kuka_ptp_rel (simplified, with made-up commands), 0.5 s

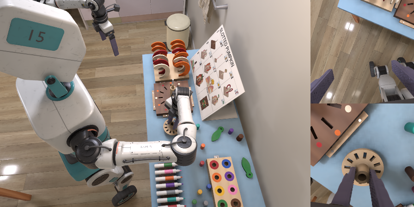R joints 90 36 -109 92 -82 79 -132, 432 -190 58, -20 -2 -98, 10 -99 0, 30. L joints 117 64 -94 117 -70 102 -125, 371 280 298, 0 0 -100, 1 -100 0, 128. Torso joints 392. Base. Camera 136 -567 1138, 24 43 -87, 82 -56 -6

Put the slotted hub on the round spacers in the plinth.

R: PTP_REL {A1 10.18, A2 -1.98, A3 4.67, A4 -1.45, A5 9.06, A6 10.49, A7 1.03}
R: GRIP(0.0)
L: PTP_REL {A1 0.22, A2 -0.11, A3 0.14, A4 -0.29, A5 0.25, A6 0.30, A7 -0.08}
SET_torso({t1 -2.6})
